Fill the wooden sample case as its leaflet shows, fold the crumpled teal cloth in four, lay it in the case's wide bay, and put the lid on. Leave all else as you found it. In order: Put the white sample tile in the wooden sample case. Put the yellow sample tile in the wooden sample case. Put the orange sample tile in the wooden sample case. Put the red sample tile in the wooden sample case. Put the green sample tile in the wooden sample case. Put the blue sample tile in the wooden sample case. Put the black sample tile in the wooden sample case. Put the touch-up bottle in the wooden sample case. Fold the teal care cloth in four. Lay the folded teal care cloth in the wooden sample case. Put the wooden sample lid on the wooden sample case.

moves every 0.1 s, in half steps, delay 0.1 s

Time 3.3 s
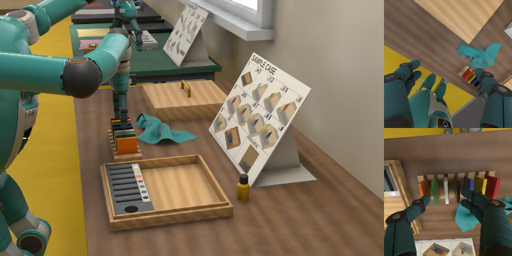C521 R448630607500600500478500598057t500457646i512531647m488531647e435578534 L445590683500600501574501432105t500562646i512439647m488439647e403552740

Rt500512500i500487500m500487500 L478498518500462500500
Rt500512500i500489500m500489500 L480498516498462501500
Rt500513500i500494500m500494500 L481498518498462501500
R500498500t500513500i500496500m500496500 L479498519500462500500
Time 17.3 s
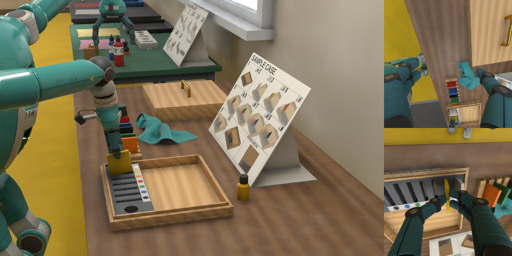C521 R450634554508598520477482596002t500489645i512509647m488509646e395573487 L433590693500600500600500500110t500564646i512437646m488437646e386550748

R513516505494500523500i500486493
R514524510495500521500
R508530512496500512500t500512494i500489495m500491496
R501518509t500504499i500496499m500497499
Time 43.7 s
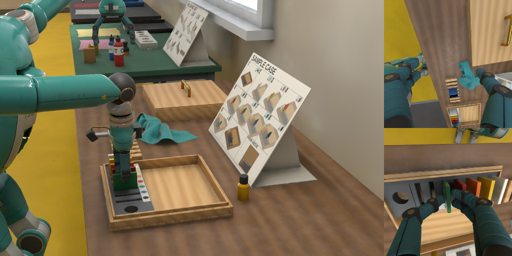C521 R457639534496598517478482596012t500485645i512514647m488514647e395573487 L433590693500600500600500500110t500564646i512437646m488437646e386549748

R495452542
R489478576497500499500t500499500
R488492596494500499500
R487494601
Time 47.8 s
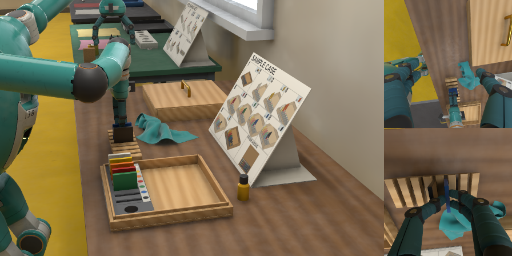C521 R446639620498600505478495597002t500489645i512508646m488509646e438584544 L433590693500600500600500500110t500564646i512437646m488437646e386550748

R500444500
R502416499
R502404489
R505422458501500497500e489450464
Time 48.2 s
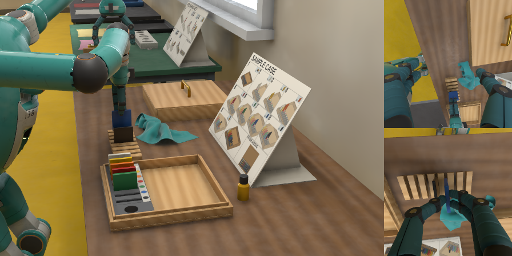C521 R446623620498600505478494597002t500489645i512508646m488509646e438575543 L433589693500600500600500500110t500564646i512437646m488437646e386550748

R508450424499500496500
R511476400501500494500
R513494392
R514500390499500496500
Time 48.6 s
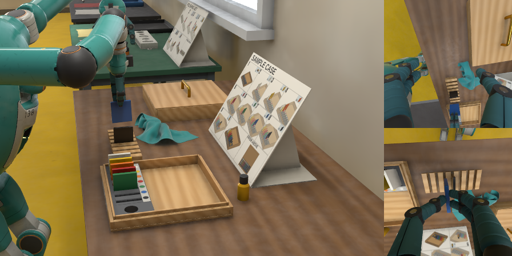C521 R448616603502600506478494597002t500489645i512508646m488509646e434571531 L433590693500600500600500500110t500564646i512437646m488437646e386549748

R513502392501500494500
R511502393501500494500
R512502390499500496500e433486417
R513500392499500496500
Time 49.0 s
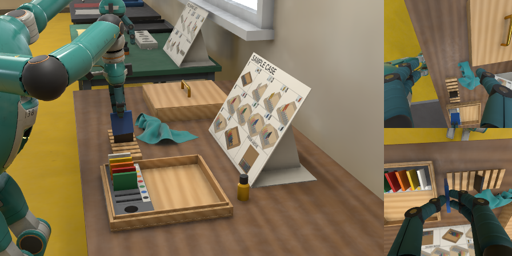C521 R450616580505600507477494597002t500489645i512508646m488509646e422571510 L433590693500600500600500500110t500564646i512437646m488437646e386549748

R513500392501500494500
R513500392501500494500
R513500392498500494500
R514500390498500494500
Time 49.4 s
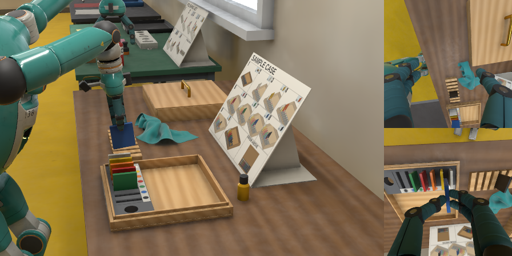C521 R453616556509599508477494597002t500489645i512508646m488509646e406568494 L433589693500600500600500500110t500564646i512437646m488437646e386550748

R514502390501500494500
R512510394501500494500
R511524400501500494500
R508554434
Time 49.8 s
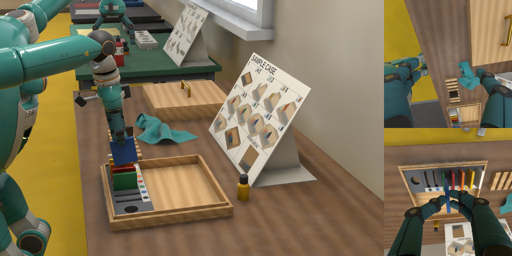C521 R456618533513599509477495597002t500489645i512508646m488509646e389564485 L433589693500600500600500500110t500564646i512437646m488437646e386550748

R505578468
R500560490
R501524497
R500504500499502498500
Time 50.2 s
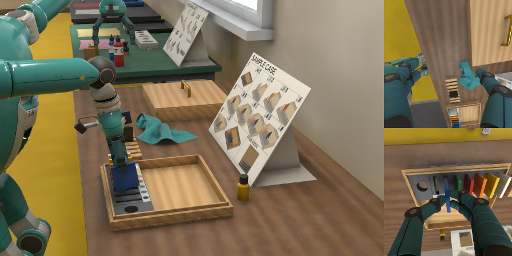C521 R457630526514599509476494597002t500489645i512508646m488509646e385566483 L433590693500600500600500500110t500564646i512437646m488437646e386550748

hold
hold
hold
R501508494511500502500
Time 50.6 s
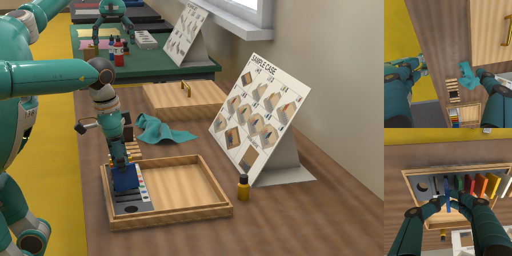C521 R457630526514599509477495597002t500489645i512508646m488509646e384566483 L433590693500600500600500500110t500564646i512437646m488437646e386550748

R502516489521500505500
R500518490517500503500
R499514496e497494502
R496510498501500502500
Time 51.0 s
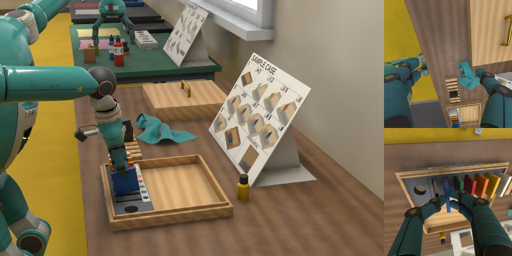C521 R457633525512597519477484596002t500489645i512508646m488509646e383566483 L433590692500600500600500500110t500564646i512437646m488437646e386550748

R496504501499500506500
R504510502496500515500
R515518507494500523500
R514526510495500521500
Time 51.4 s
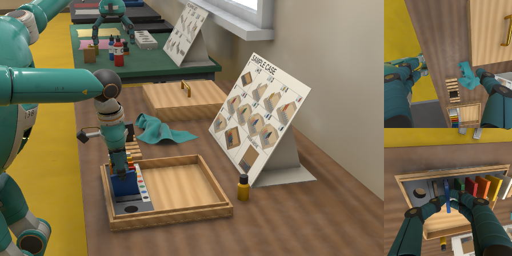C521 R457635525505598517478484596002t500489645i512509646m488509646e385567483 L433589693500600500600500500110t500564646i512437646m488437646e386550748

R510526510496500512500t500512495i500491496m500491496
R503518508t500504499i500497499m500497499
Rt500499500i500501500m500501500
Rt500498500i500502500m500502500
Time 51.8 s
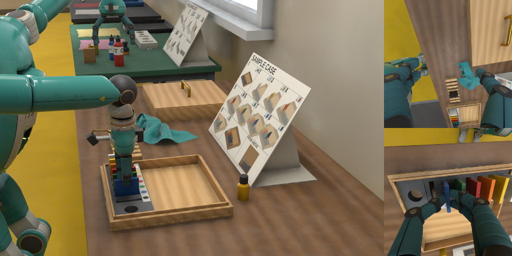C521 R458639527497599515480485597004t500489645i512510646m488510646e393572486 L433589693500600500600500500110t500564646i512437646m488437646e386550748

Rt500497500i500502500m500502500
hold
hold
hold
hold
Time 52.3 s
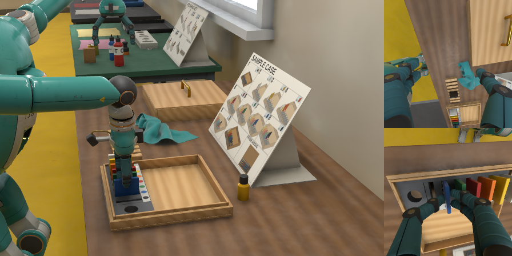C521 R458640527497599515480484597009t500486645i512512646m488512646e393573486 L433590693500600500600500500110t500564646i512437646m488437646e386550748

hold
R499470503
R500444510
R494452541i500502500m500501500
R491476574497500499500t500499500
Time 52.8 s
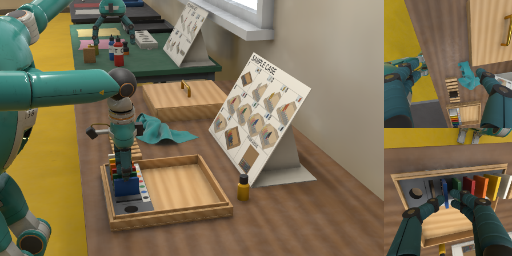C521 R458634528497599515480484597009t500486645i512512646m488512646e393571486 L433589692500600500600500500110t500564646i512437646m488437646e386550748

R488490596i500502500m500502500
R487494601497500499500
R487496601496500501500i500501500e555512535
R485496602e560510541
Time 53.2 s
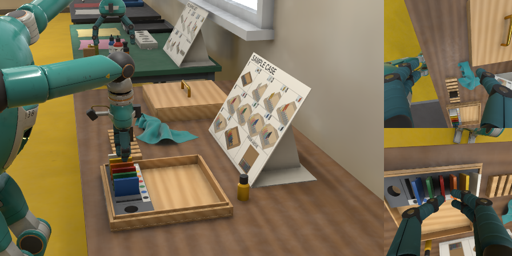C521 R456630546498599513480487597012t500485645i512514647m488514646e401573490 L433590693500600500600500500110t500564646i512437646m488437646e386550748

R485496602497498499500
R485496602497498499500
R487494601497498499500
R487496601497500499500
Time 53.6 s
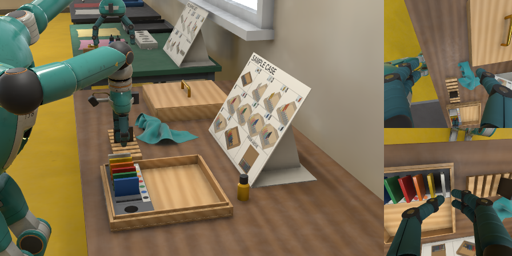C521 R453629568498599510479490597012t500485645i512514647m488514646e414575500 L433590693500600500600500500110t500564646i512437646m488437646e386550748

R485496602497500499500
R485496602497500499500
R487496601497498499500e552498586
R487500601497498499500
